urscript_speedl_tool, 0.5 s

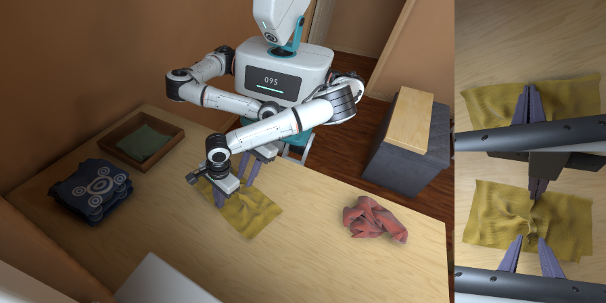R 61 652 508, -25 94 -22, -68 0 74, 35. L -26 673 425, -1 100 0, -69 -1 72, 2. Base. Camera 690, 0 71 70, 100 0 0

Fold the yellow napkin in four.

speedl(in_tool([-0.030, -0.002, 0.034, 0.00, -0.05, 0.02]), a=5) # right
rq_move(186) # right
speedl(in_tool([0.000, 0.000, 0.000, 0.00, 0.00, 0.00]), a=5) # left
rq_move(254) # left
set_base([0.000, 0.000, 0.000])
